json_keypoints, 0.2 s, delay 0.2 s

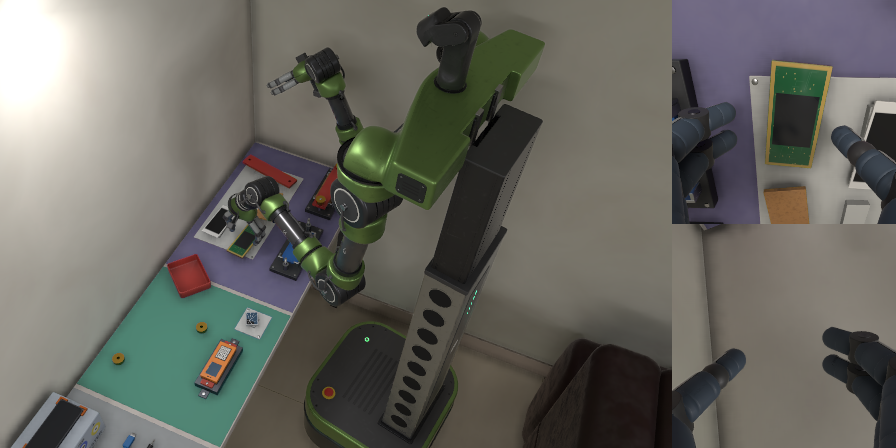R 603 -184 1227, 73 14 -67, -5 99 16, 58, tips 0 -38 146, 12 37 147, -12 37 147. L 518 116 882, -2 -1 -100, 99 10 -2, 72, tips 0 45 145, 12 -44 146, -12 -44 147. Base. Camera -318 1097 2445, 31 -57 -76, -84 -54 7
{"right": {"points": [515.9, -201.5, 1307.5, 605.2, -222.7, 1220.9, 601.5, -145.6, 1233.5], "thumb": [0.0, -38.3, 145.6], "index": [11.5, 37.0, 146.6], "middle": [-11.5, 37.0, 146.6]}, "left": {"points": [520.0, 116.7, 1001.9, 563.4, 120.4, 881.0, 471.8, 110.9, 882.9], "thumb": [0.0, 45.4, 145.2], "index": [11.5, -44.1, 146.5], "middle": [-11.5, -43.6, 146.5]}, "base": [0.0, 0.0, 0.000]}

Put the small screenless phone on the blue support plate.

{"right": {"points": [515.7, -201.5, 1307.6, 605.1, -222.6, 1221.0, 601.3, -145.7, 1233.6], "thumb": [0.0, -38.6, 145.6], "index": [11.5, 37.1, 146.2], "middle": [-11.5, 37.1, 146.2]}, "left": {"points": [530.8, 124.1, 984.4, 575.4, 127.9, 863.8, 483.0, 119.4, 865.1], "thumb": [0.0, 45.2, 145.2], "index": [11.5, -44.5, 146.5], "middle": [-11.5, -43.9, 146.5]}, "base": [0.1, -0.2, 0.000]}
